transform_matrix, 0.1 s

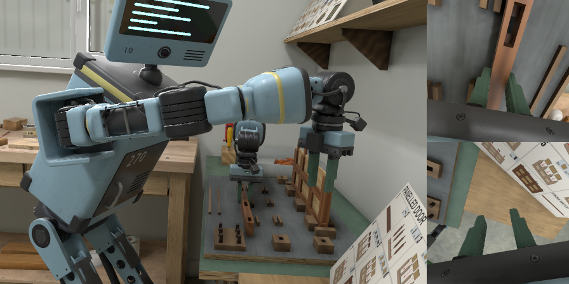R 646 -177 270, 0 0 -100, 82 -57 0, 35. L 371 242 58, 0 0 -100, -94 -35 0, 22. Base. Camera 700 -1040 504, -33 93 -18, 94 35 6
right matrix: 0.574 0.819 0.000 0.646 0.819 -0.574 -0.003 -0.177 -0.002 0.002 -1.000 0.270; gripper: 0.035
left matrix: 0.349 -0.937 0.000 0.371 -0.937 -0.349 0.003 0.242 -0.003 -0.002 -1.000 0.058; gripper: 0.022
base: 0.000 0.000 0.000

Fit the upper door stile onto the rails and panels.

right matrix: 0.573 0.819 0.000 0.646 0.819 -0.573 -0.004 -0.178 -0.003 0.002 -1.000 0.271
left matrix: 0.349 -0.937 0.001 0.379 -0.937 -0.349 0.004 0.247 -0.003 -0.002 -1.000 0.091; gripper: 0.000
